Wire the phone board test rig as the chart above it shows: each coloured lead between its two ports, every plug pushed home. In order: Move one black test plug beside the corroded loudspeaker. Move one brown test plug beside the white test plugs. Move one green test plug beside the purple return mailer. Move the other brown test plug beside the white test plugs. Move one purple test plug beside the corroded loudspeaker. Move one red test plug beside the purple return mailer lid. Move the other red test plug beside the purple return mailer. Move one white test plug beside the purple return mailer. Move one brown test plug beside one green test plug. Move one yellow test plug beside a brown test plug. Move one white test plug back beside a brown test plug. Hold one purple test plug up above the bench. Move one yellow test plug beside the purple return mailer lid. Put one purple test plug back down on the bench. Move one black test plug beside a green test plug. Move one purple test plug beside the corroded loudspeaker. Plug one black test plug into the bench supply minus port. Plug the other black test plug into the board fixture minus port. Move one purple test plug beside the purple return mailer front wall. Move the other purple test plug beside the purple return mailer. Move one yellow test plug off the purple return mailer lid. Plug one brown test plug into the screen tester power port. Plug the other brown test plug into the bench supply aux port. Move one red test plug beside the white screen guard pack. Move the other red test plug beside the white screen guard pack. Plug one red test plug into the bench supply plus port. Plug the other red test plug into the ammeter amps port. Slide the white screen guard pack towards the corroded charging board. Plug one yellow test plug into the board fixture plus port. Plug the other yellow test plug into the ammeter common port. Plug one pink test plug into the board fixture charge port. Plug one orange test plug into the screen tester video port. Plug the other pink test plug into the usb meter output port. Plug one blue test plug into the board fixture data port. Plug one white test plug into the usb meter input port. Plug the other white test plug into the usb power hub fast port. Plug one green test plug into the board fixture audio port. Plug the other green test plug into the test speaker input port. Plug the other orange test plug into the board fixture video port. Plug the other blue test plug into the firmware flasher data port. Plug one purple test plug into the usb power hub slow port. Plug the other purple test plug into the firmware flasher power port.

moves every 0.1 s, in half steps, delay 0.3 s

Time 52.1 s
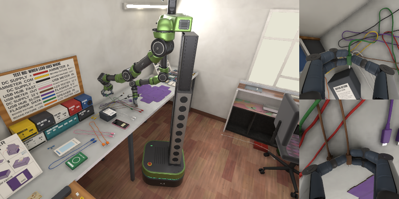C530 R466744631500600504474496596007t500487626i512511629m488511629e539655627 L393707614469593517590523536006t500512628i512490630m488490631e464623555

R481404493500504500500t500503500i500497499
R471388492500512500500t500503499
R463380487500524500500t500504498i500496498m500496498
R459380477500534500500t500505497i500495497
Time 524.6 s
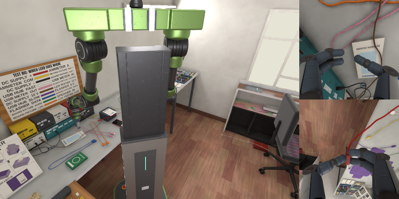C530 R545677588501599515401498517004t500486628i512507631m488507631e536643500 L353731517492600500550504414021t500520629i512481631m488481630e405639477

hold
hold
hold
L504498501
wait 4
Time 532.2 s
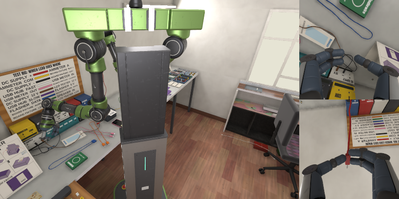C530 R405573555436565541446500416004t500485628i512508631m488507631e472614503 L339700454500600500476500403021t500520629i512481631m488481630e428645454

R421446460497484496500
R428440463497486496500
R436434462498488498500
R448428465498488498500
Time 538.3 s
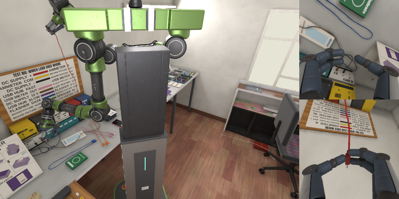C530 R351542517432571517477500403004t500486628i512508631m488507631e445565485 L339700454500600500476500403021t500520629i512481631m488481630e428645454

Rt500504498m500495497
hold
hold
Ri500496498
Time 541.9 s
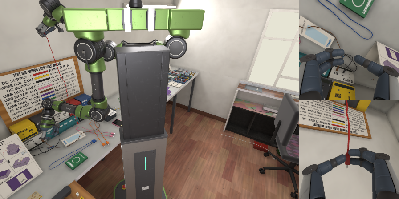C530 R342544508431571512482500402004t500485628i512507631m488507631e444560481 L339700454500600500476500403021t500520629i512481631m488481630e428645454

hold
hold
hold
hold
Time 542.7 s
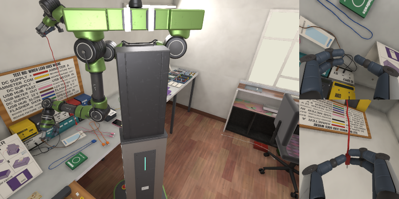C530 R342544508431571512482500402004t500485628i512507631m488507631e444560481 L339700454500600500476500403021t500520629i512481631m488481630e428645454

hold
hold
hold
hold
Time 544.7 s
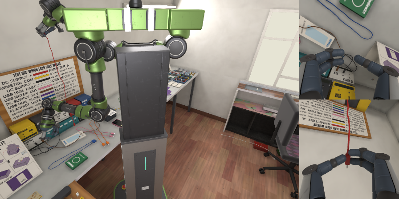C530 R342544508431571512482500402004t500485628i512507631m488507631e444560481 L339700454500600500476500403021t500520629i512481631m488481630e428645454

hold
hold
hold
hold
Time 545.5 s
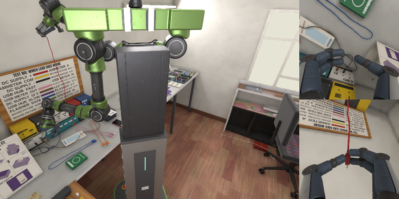C530 R342544508431571512482500402004t500485628i512507631m488507631e444560481 L339700454500600500476500403021t500520629i512481631m488481630e428645454

R502514500500500498500
R500530502501500496500
R498544504499500494500
R497550506499500494500
R497552506499500494500
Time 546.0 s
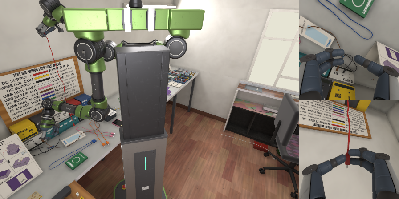C530 R342545508431571512482500402004t500485628i512507631m488507631e444560481 L339700454500600500476500403021t500520629i512481631m488481630e428645454

R499554506499498494500
R499554506499498494500
R501552506499500494500
R505546505499500494500
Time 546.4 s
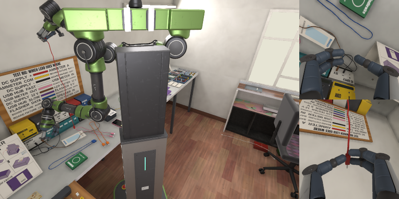C530 R340553509433574512482500402004t500485628i512507631m488507631e444563482 L339700454500600500476500403021t500520629i512481631m488481630e428645454

R512540502
R518532500501500496500
R522530499501502496500
R522528499
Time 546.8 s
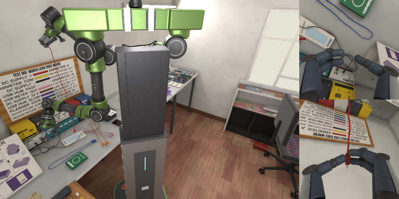C530 R340561510436576511483500402004t500485628i512507631m488507631e445567483 L339700454500600500476500403021t500520629i512481631m488481630e428645454

R522526499499502496500
R522526499
R522522499499502496500
R518518498
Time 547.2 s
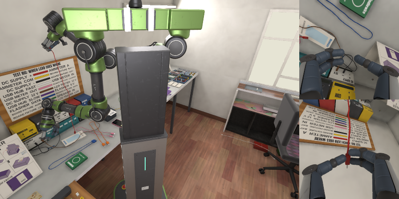C530 R342567511438577512482500402004t500485628i512507631m488507631e446572483 L339700454500600500476500403021t500520629i512481631m488481630e428645454

hold
hold
hold
hold
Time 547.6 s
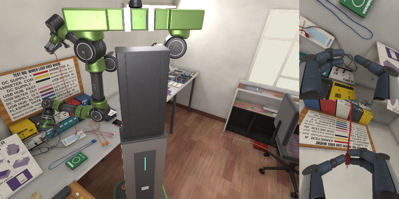C530 R345571511440579511481500402004t500485628i512507631m488507631e447576483 L339700454500600500476500403021t500520629i512481631m488481630e428645454

hold
hold
hold
hold
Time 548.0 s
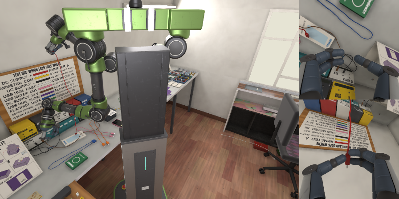C530 R346572511440579512481500402004t500485628i512507631m488507631e447577483 L339700454500600500476500403021t500520629i512481631m488481630e428645454

hold
hold
hold
hold
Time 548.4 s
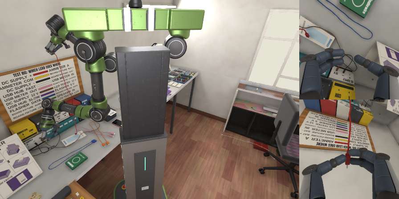C530 R346572511440579512481500402004t500485628i512507631m488507631e447577483 L339700454500600500476500403021t500520629i512481631m488481630e428645454

hold
hold
hold
hold
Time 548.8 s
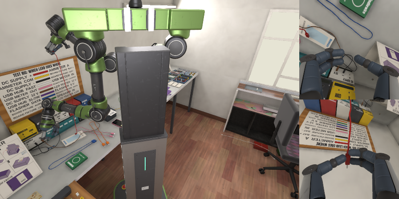C530 R346572511440579512481500402004t500485628i512507631m488507631e447577483 L339700454500600500476500403021t500520629i512481631m488481630e428645454

hold
R522500503501502504500
R543504508501502508500
R565508512503504510500
R577510516502504512500
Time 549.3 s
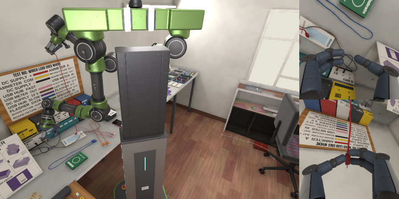C530 R346572511440579512481500402004t500485628i512507631m488507631e447577483 L339700454500600500476500403021t500520629i512481631m488481630e428645454

R585510517502506512500t500506498i500495497m500494497
R585512517502506512500t500506497i500494497m500493496
R585512517504506513500t500507496i500494496
R585512517504506513500
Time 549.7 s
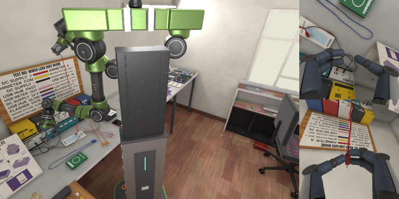C530 R355573513435575514479500402004t500485628i512507631m488507631e451587484 L339700454500600500476500403021t500520629i512481631m488481630e428645454

R584512519504506513500
R586512519502506512500t500507497
R586512519502506512500
R587512517502506512500
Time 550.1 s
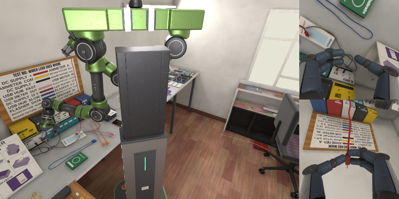C530 R368575516430570517476500403004t500486628i512507631m488507631e458600485 L339700454500600500476500403021t500520629i512481631m488481630e428645454

R585514517504506513500
R585518517505506511500
R586528519503506508500
R586540521501508506500t500504498i500496498m500495497
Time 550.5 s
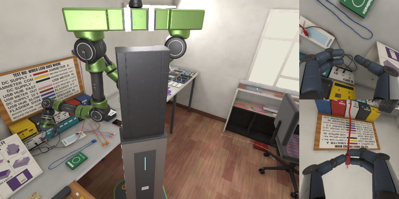C530 R380577519427565520473500404004t500486628i512507630m488507631e465611486 L339700454500600500476500403021t500520629i512481631m488481630e428645454

R582556523500508502500
R576570522501508496500
R570582521499508492500
R566592521497508490500
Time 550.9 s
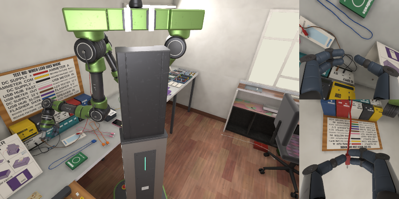C530 R395582523424560524470500405004t500486628i512507631m488507631e475621487 L339700454500600500476500403021t500520629i512481631m488481630e428645454

R564598522496508487500
R560602522494508485500
R555604523494508483500
R551608525492508481500
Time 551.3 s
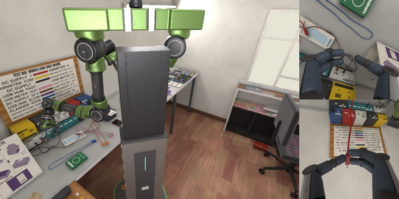C530 R406595527427563527465500406004t500485628i512507631m488507631e487630487 L339700454500600500476500403021t500520629i512481631m488481630e428645454

R545614528491508479500
R537620529489506474500
R526626530488504470500
R518630531484504466500
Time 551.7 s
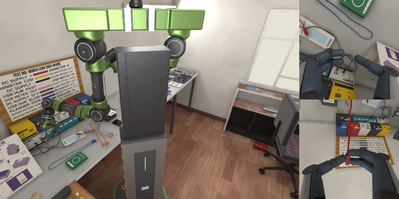C530 R414613532435571527461500408004t500485628i512507631m488507631e500637487 L339700454500600500476500403021t500520629i512481631m488481630e428645454

R512632534483504461500t500505498i500495497m500494497
R506634535481504459500
R504634535481502459500t500506497m500494496
R502634534481502459500t500507497i500494497m500493496
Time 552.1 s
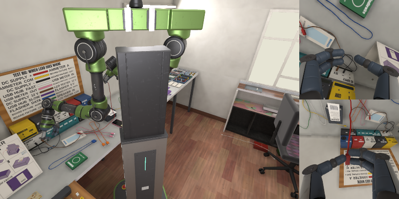C530 R419634537448582523459500409004t500485628i512507631m488507631e507640488 L339700454500600500476500403021t500520629i512481631m488481630e428645454

R502632534483502461500t500507496i500494496
R502626533483502461500
R503604527486502468500
R504578519489502476500
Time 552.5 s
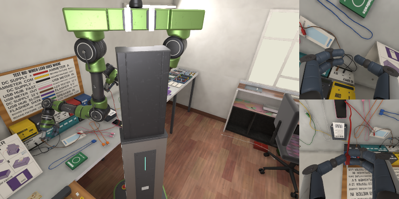C530 R419656543469594514458500409004t500486628i512507631m488507631e504638491 L339700454500600500476500403021t500520629i512481631m488481630e428645454

R503546510
hold
Rt500504498i500496498m500495497
R504500499500500500500
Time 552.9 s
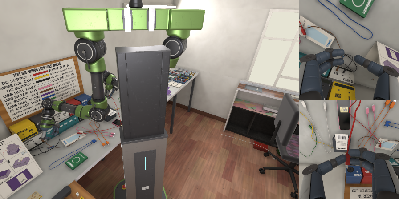C530 R419673547486599507457500410004t500486628i512507630m488507631e498635494 L339700454500600500476500403021t500520629i512481631m488481630e428645454

hold
hold
hold
hold
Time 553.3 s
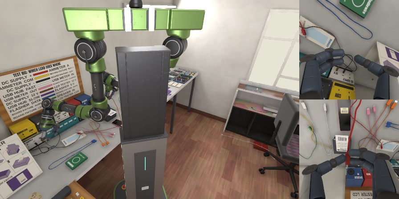C530 R419675547487599506456500410004t500485628i512507631m488507631e498635495 L339700454500600500476500403021t500520629i512481631m488481630e428645454

hold
R500498498
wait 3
L506508517
L513520538502498502500
L521538571502494502500
L530554599504492502500
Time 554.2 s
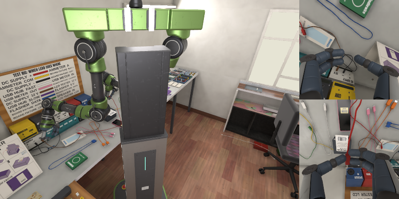C530 R419675547487599506456500410004t500485628i512507631m488507631e497635495 L339700454500600500476500403021t500520629i512481631m488481630e428645454

L535566623504490502500
L537574636505490505500
L540576642505490505500
L540578644505490505500
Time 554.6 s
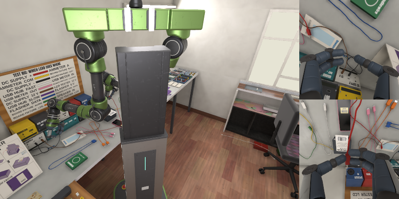C530 R419675547487599506456500410004t500485628i512507631m488507631e497635495 L342707466499600501479501402021t500520629i512481631m488481630e428645454

L539574638505490505500
L538568628505490505500
L531554605506490503500
L522540577
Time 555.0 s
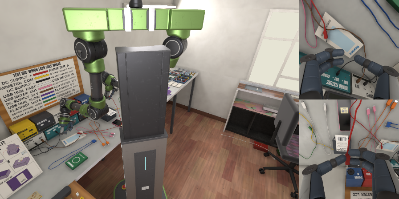C530 R419675547487599506456500410004t500485628i512507631m488507631e497635495 L347720489496600502485502401021t500520629i512481631m488481630e424645457

L514522544504496501500
L510510519
hold
hold
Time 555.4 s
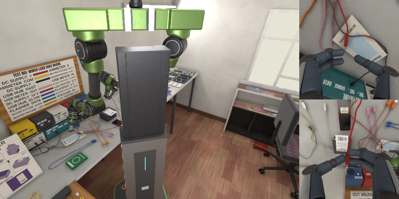C530 R419675547487599506456500410004t500485628i512507631m488507631e497635495 L352729505494600504490503401021t500520629i512481631m488481630e418644465

hold
hold
hold
L510514499500504500500
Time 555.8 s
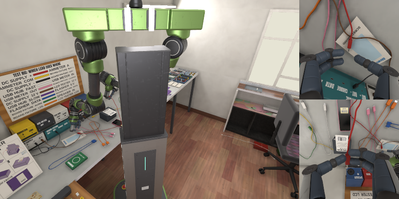C530 R419675547487599506456500410004t500485628i512507631m488507631e497635495 L352729507494600505490504401021t500520629i512481631m488481630e417643466

L518530498500508500500
L525548497500512500500
L527554497500512500500
L520552499
L512544498
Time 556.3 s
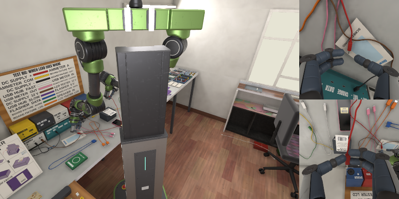C530 R419675547487599506456500410004t500485628i512507631m488507631e497635495 L354732507494600505488504401021t500520629i512481631m488481630e417643466

L504534499
L502528498
L502524500502502500500
Lt500502503
